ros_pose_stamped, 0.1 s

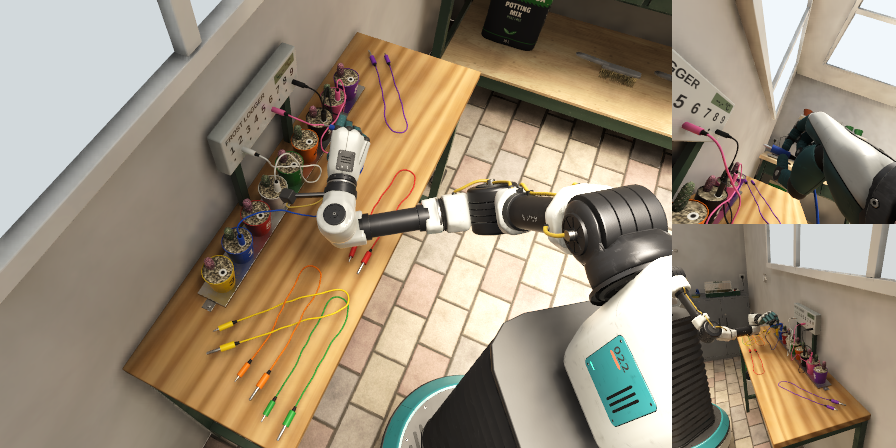R 286 -640 212, -17 -89 -43, -29 -37 88, 0, tips 18 36 106, 19 56 108, 6 45 62, -10 43 56, -22 42 50. Base. Camera 425 83 1064, -9 -50 -86, -98 19 -1
pose: {position: {x: 0.2856, y: -0.6398, z: 0.2117}, orientation: {x: 0.828, y: -0.167, z: 0.008, w: 0.535}}
gripper: {position: 0.0001}
thumb: {thumb_x: 0.0183, thumb_y: 0.0355, thumb_z: 0.1061}
index: {index_x: 0.0185, index_y: 0.0560, index_z: 0.1080}
middle: {middle_x: 0.0065, middle_y: 0.0453, middle_z: 0.0623}
ring: {ring_x: -0.0097, ring_y: 0.0429, ring_z: 0.0560}
little: {little_x: -0.0219, little_y: 0.0418, little_z: 0.0503}
base: {forward: 0.0000, left: 0.0000, turn_left: 0.000}

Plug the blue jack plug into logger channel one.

pose: {position: {x: 0.2850, y: -0.6400, z: 0.2118}, orientation: {x: 0.828, y: -0.168, z: 0.008, w: 0.535}}
gripper: {position: 0.0000}
thumb: {thumb_x: 0.0192, thumb_y: 0.0451, thumb_z: 0.1010}
index: {index_x: 0.0206, index_y: 0.0461, index_z: 0.1019}
middle: {middle_x: 0.0065, middle_y: 0.0453, middle_z: 0.0628}
ring: {ring_x: -0.0099, ring_y: 0.0430, ring_z: 0.0561}
little: {little_x: -0.0214, little_y: 0.0414, little_z: 0.0500}
base: {forward: 0.0415, left: 0.0373, turn_left: 0.000}
